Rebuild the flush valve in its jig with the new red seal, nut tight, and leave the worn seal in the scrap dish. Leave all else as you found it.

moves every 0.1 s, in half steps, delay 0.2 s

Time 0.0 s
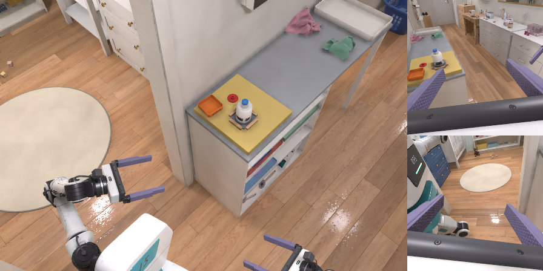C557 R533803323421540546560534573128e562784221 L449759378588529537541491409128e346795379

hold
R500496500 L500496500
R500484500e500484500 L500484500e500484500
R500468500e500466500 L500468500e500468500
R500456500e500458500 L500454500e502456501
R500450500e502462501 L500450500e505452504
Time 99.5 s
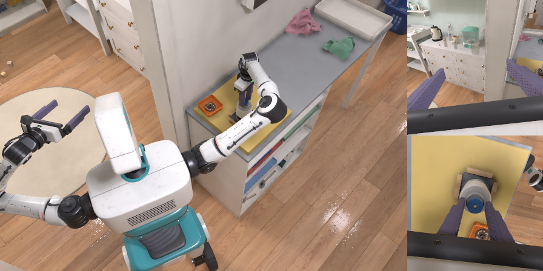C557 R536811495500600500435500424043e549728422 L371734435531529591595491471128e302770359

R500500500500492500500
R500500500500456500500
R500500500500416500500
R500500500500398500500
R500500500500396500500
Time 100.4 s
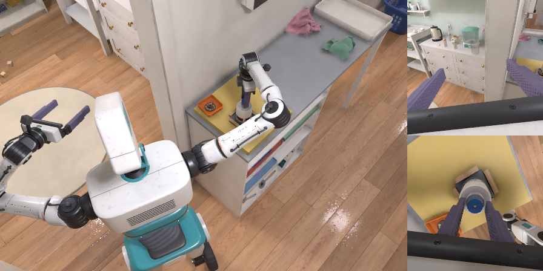C557 R536811495500600500531500405043e554738422 L371734435531529591595491470128e302770359

R500500500500396500500
R500502500500398500500
R500502500500398500500
R500500500501396498500
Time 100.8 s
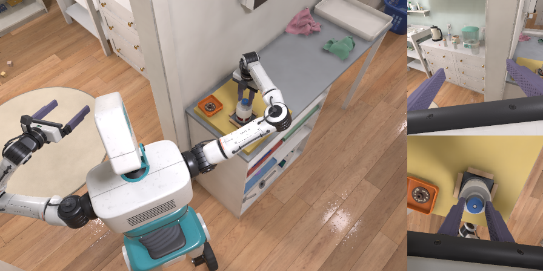C557 R536811495499600500593501464043e557744422 L371734435531529591595491470128e302770359

R500500500500396500500
R500500500500396500500
R500500500500396500500
R500500500500396500500
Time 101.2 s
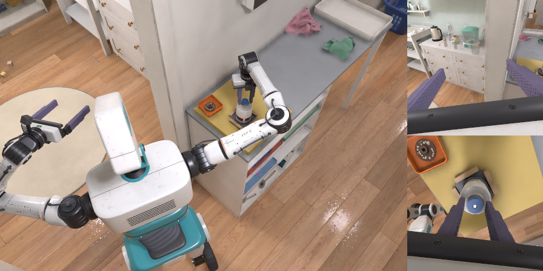C557 R536811495500600500595500532043e558748423 L371734435531529591595491471128e302770359

R500500500500396500500
R500500500500396500500
R500500500500396500500
R500502500500396500500
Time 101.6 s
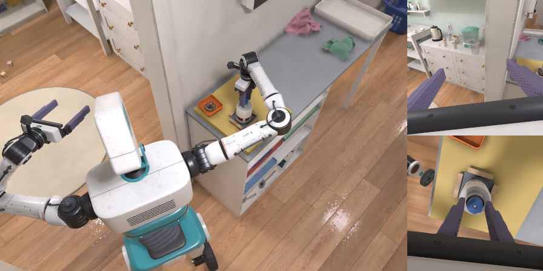C557 R536811495500600500543500590043e559751423 L371734435531529591595491470128e302770359

R500500500500396500500
R500500500500396500500
R500500500500396500500
R501500498501396498500
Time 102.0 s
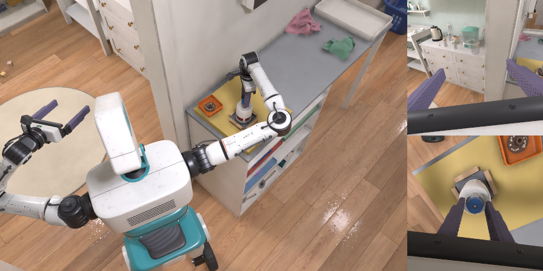C557 R536811495500600500457500590043e559754424 L371734435531529591595491470128e302770359

R501500498501396498500
R500500500500404500500
R500500500498440499500
R500500500
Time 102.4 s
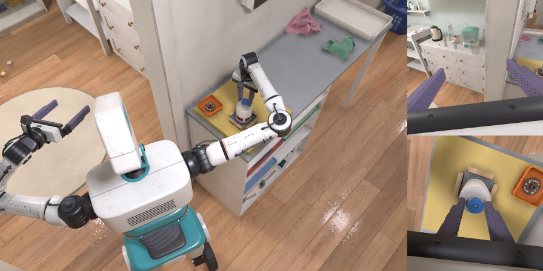C557 R536811495500600500409500542043e560755424 L371734435531529591595491470128e302770359

hold
R500500500500500500500
hold
hold
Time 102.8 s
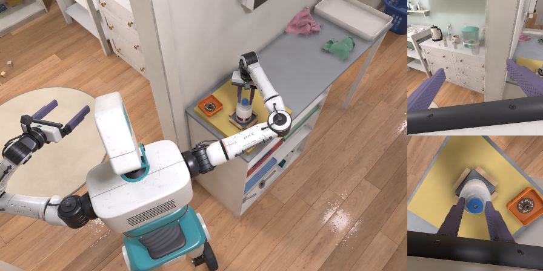C557 R536811495500600500403500525043e560755424 L371734435531529591595491471128e302770359

R500500500500500500460
R500500500500500500460
R500500500500500500460
R500500500500500500469
R500500500500508500500
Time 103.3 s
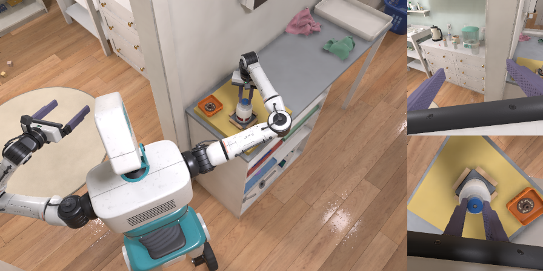C557 R536811495500600500403500525031e560756424 L371734435531529591595491471128e302770359

R500500500500544500500
R500500500500584500500
R500500500500600500500
R500500500500604500500e500498500
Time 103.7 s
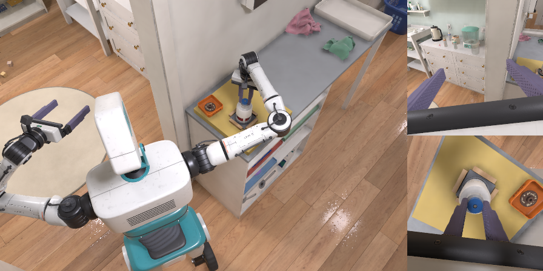C557 R536811495500600500417500555031e559755424 L371734435531529591595491471128e302770359

R500500500500604500500
R500500500500604500500
R500500500500604500500
R500500500500604500500
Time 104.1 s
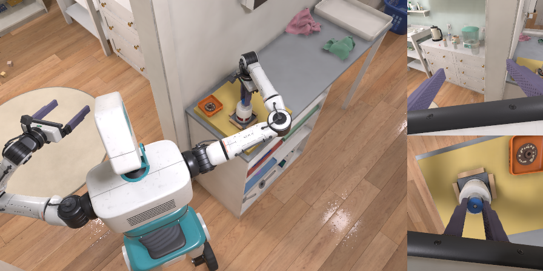C557 R536811495500600500481500598031e559754424 L371734435531529591595491471128e302770358

R500500500500604500500
R500500500500604500500
R500500500500604500500
R500500500500604500500
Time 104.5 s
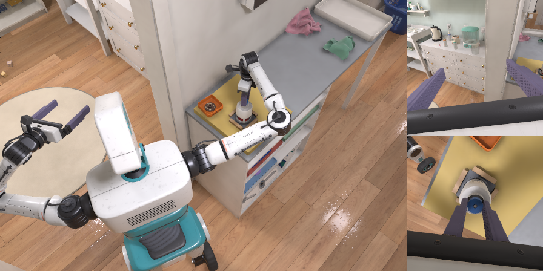C557 R536811495500600500564501577031e559751424 L371734435531529591595491471128e302770358

R500500500500604500500
R500500500500604500500
R500500500500604500500
R500500500500604500500
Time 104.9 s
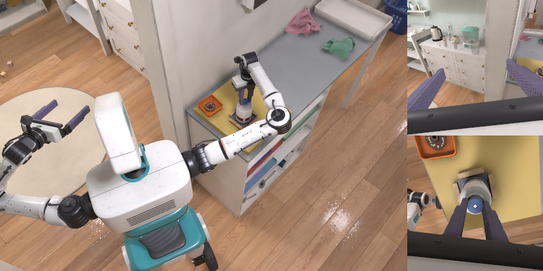C557 R536811495500600500598500518031e558747423 L371734435531529591595491471128e302770358

R500500500500604500500
R502500501500604500500e494484500
R502500501500604500500
R502500501500604500500
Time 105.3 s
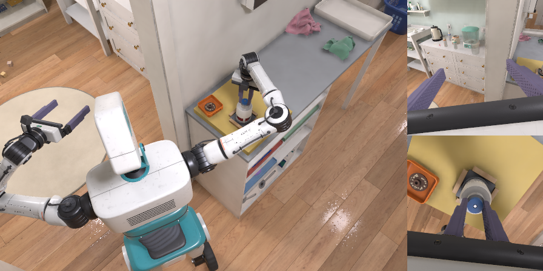C557 R536811495500600500582500442031e556742422 L371734435531529591595491471128e302770358

R500500500500604500500
R500502500500604500500
R500500500500604500500
R502500501500604500500
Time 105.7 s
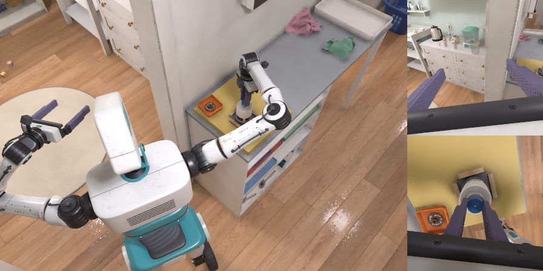C557 R536811495500600500506501400031e554737422 L371734435531529591595491471128e302770359

R502500501500604500500
R500500500500598500500
R500500500498560499500
R500500500498520499500
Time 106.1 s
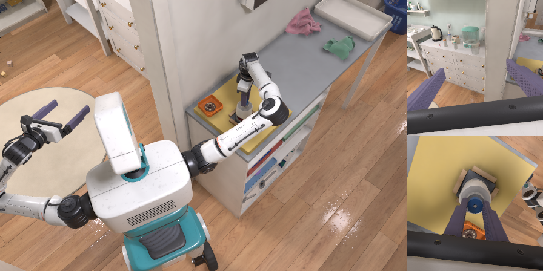C557 R536811495500600501442500418031e550730422 L371734435531529591595491471128e302770359

hold
R500500500500500500500
R500500500500500500511
hold
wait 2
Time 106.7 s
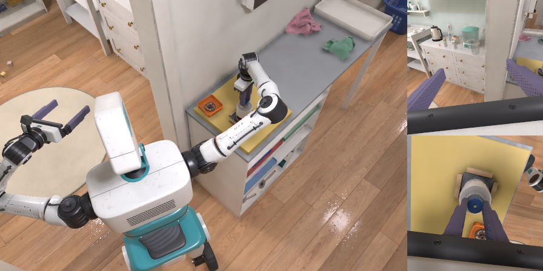C557 R536811495500600500435500424031e549729422 L371734435531529591595491471128e302770359

R500500500500492500500
R500500500500456500500e513520499
R500500500500416500500
R500500500500398500500
